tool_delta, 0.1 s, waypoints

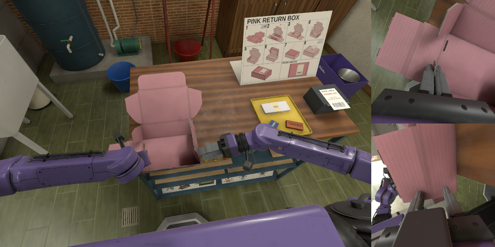R 66 600 255, -92 36 -14, 35 93 5, 46. L -173 630 241, -9 91 39, 95 -4 32, 7. Base. Head -9 57. Camera 1490, 0 84 54, 100 0 0

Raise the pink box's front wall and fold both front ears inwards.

R500501497500500500540 L500500500500500500493 B500500500 E504499
